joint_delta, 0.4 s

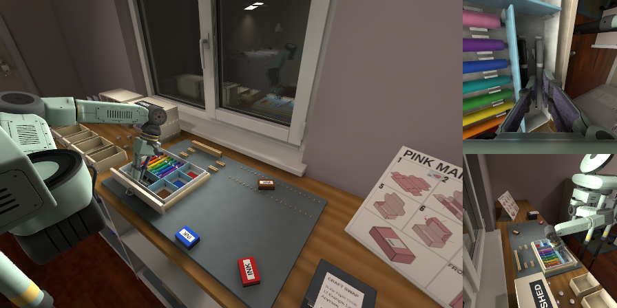R joints -86 106 104 105 69 103 75, 502 287 49, -52 1 -86, -86 0 52, 11. Torso joints 585. Base. Camera 207 -396 563, 67 51 -54, 61 -79 0

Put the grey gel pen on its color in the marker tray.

R500500500500500500500515 B500500500
